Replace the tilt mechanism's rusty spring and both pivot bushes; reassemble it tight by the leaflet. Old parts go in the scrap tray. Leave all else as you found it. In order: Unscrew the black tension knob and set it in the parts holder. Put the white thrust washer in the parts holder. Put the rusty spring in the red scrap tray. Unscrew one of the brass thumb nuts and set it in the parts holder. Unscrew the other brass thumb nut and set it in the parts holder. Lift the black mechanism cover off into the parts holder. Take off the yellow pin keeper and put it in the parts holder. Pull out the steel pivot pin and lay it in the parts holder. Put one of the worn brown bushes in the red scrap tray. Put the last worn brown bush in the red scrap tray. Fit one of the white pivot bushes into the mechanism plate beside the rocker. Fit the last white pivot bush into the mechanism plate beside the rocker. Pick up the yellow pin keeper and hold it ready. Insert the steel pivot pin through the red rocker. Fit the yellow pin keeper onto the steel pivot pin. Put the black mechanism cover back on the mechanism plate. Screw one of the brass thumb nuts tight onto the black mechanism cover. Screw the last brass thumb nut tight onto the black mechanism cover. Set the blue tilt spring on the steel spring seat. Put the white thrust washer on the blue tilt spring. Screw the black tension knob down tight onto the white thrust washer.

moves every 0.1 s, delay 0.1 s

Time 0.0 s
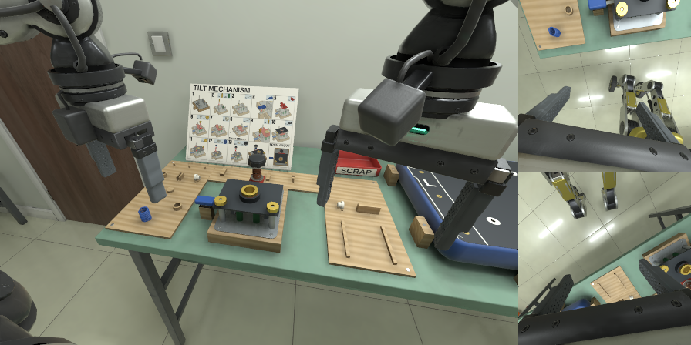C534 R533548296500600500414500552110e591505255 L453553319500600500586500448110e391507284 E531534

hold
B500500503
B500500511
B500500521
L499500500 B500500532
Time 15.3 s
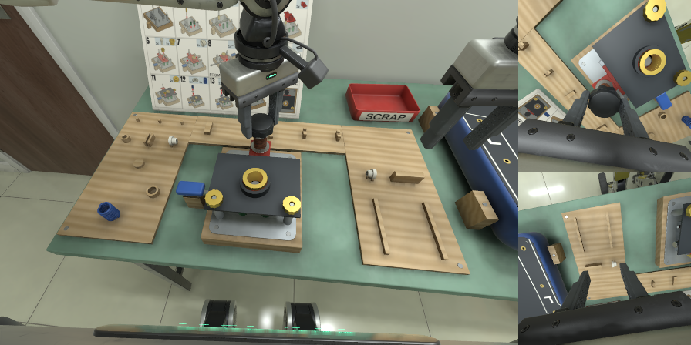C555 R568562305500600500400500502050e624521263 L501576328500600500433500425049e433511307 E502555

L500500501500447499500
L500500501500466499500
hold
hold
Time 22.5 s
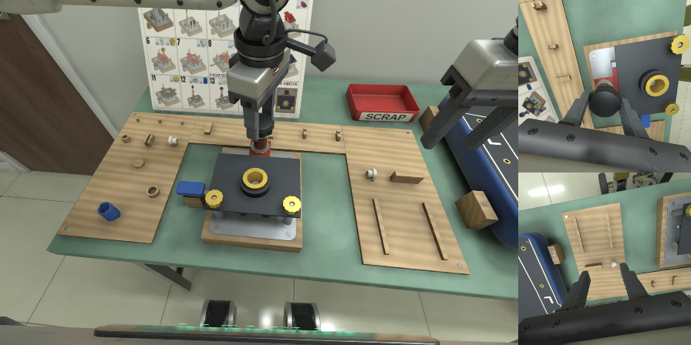C555 R568562305500600500400500502050e625521263 L501576328501600500470500405049e432514308 E502555

hold
hold
L500501501500523500513
L500501501500547500500
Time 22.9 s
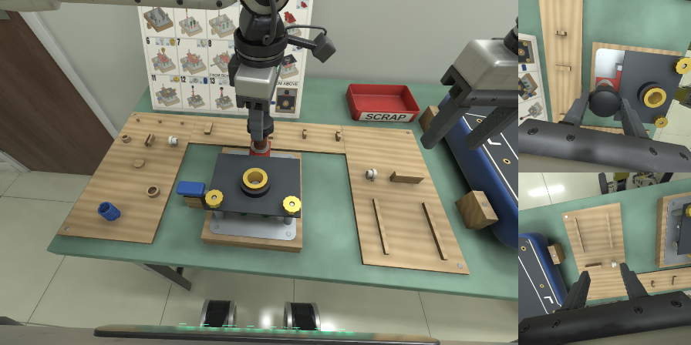C555 R568562305500600500400500502050e625521263 L501576328501600500467500406058e432514308 E502555

L500500501500557500500
L500499500500557500500
L500500499500557500500e499501500
L500501500500557499500
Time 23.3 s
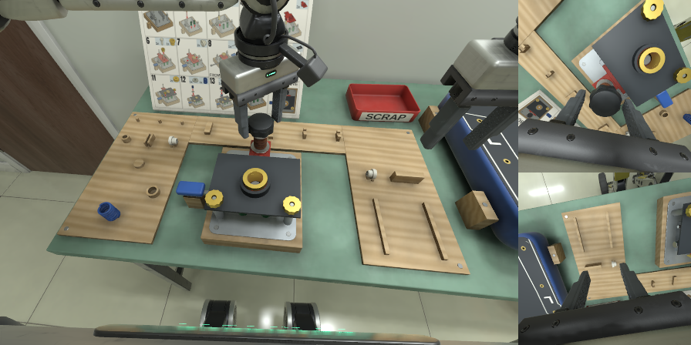C555 R568562305500600500400500502050e625521263 L501576328500600500408500461062e432516308 E502555

L500500500500557499500
L500500500500556500500
L500500500501556500500
L500500500500557500500
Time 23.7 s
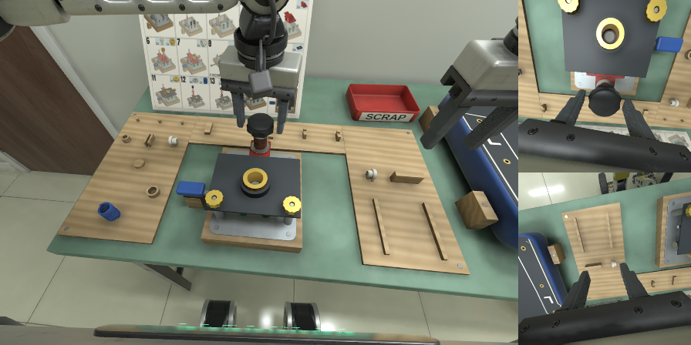C555 R568562305500600500400500502050e625521263 L501576328501600500409501542062e432518308 E502555

L500500500500557500500
L501500500500557499500
L500500499500557499500
L499500500500557500500
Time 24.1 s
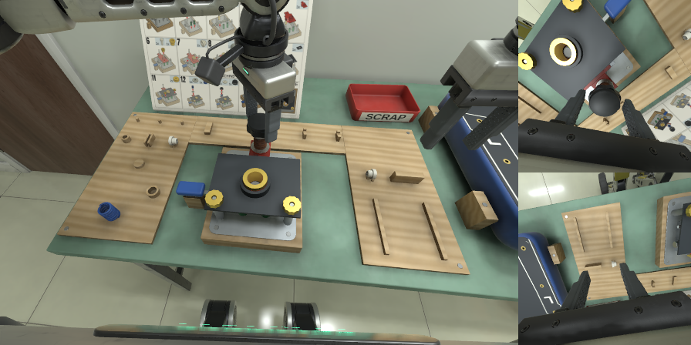C555 R568562305500600500400500502050e625521263 L501576328501600499471501596062e431520309 E502555

L500500500500557500500
L501500500500556500500
L500500500500556500500
L500500500500557500500
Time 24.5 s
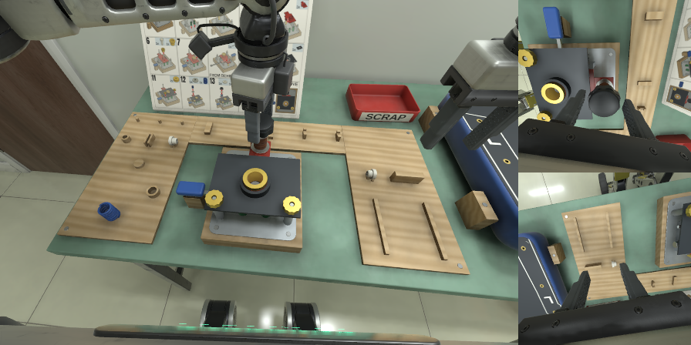C555 R568562305500600500400500502050e625521263 L501576328500600500552500586062e432522309 E502555

L500500500500557499500e500499500
L500500500500557499500
L500500500500557500500
L500500500500556500500
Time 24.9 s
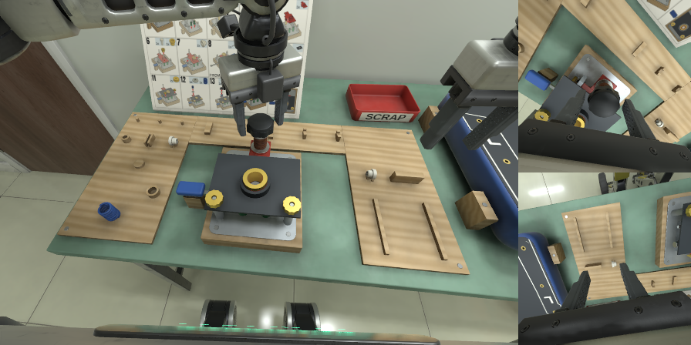C555 R568562305500600500400500502050e625521263 L501576328500600499598500518062e432522309 E502555

L500500500500556500500
L500500500500557500500
L500500500500557499500
L500500500500549499460
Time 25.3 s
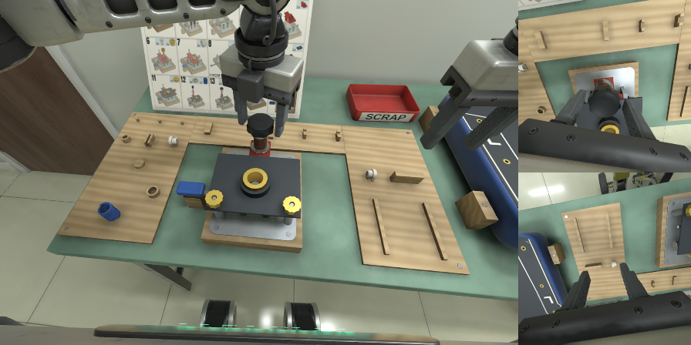C555 R568562305500600500400500502050e625521263 L501576328501600499580499439062e432524309 E502555

L499500500500510500460
L500500500500468501460
L500500500500447501490
L500500500500444501490
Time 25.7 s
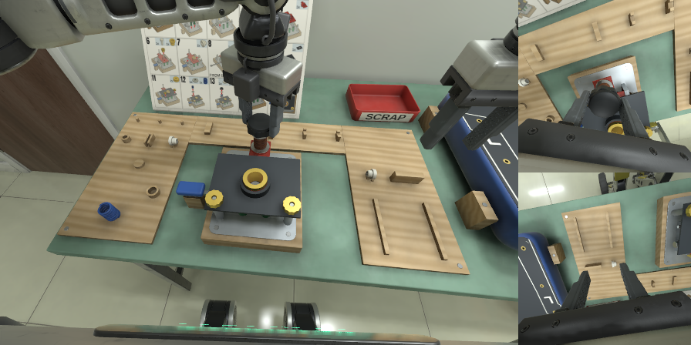C555 R568562305500600500400500502050e625521263 L501576328501600500592499460049e432524309 E502555

L500500500500444501490
L500500500500443501500e502494500
L500500500499443501500
L500500500499443501500
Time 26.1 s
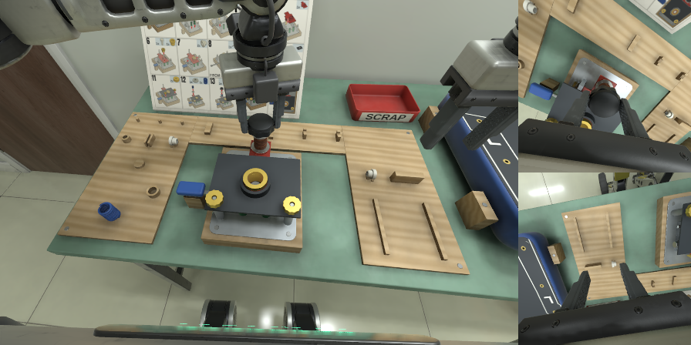C555 R568562305500600500400500502050e625521263 L501576328501600500591499541049e431523309 E502555

L500500500499443501500
L501500500499443501500
L501500500499443501500
L501500500499443500500
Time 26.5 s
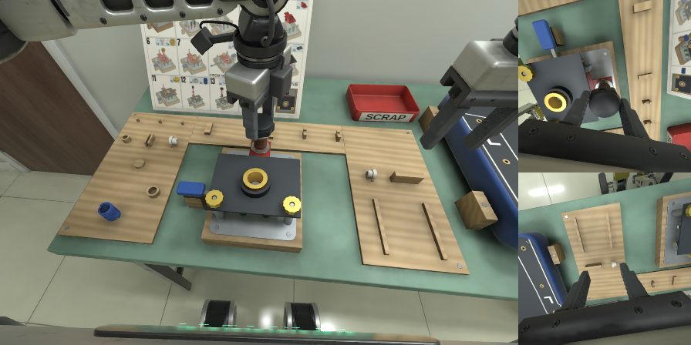C555 R568562305500600500400500502050e625521263 L501576328501600501530499595049e431522309 E502555

L501500500499443500500e502495500
L501500501499443500500
L501500501499443500500
L501500501499443500500
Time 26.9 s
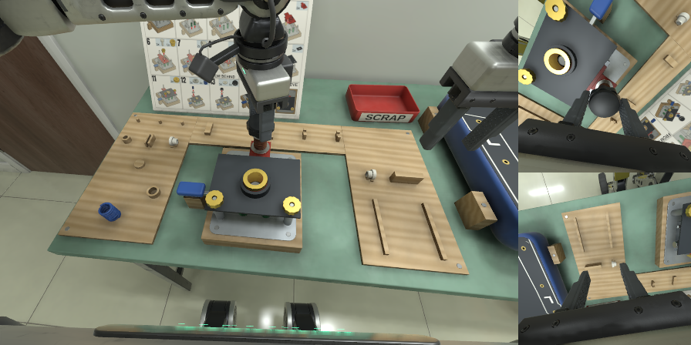C555 R568563305500600500400500502050e625521263 L501576328500600501449499586049e432520309 E502555

L501500501499443499500
L501500501499443499500e500494499
L501500501499443499500
L501500501500443499500
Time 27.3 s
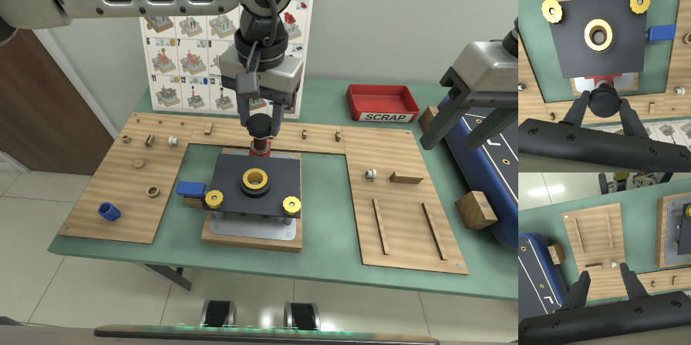C555 R568563305500600500400500502050e625521263 L501576328500600500402500520049e432517308 E502555

L500500501500443499500
L500500501500443499500
L500500502500443499500
L500500501500443499500
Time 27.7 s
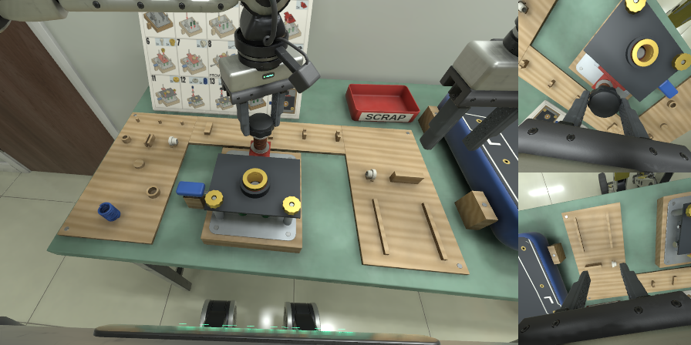C555 R568563305500600500400500502050e625521263 L501576328500600500420500441049e432516308 E502555

L500500501500443500500
L500500501500447500500e500491498
L500500501500467500500
L499500501500488500500
